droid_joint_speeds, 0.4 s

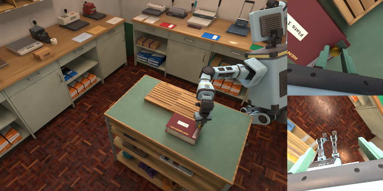R joints 164 41 -85 98 -49 115 -111, 382 -202 434, 0 0 -100, 0 -100 0, 110. L joints 128 67 87 79 -94 -86 -167, -68 768 93, 0 1 -100, -36 -93 -1, 30. Torso joints 371. Base. Camera -629 1488 1166, 65 -32 -69, -44 -90 0

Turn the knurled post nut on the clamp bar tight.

[0.00, 0.00, 0.00, 0.00, 0.00, 0.00, 0.00, 0.00, -0.02, 0.00, 0.01, 0.00, 0.01, -0.01, 0.48, 0.73, 0.000, 0.000, 0.000, 0.000]
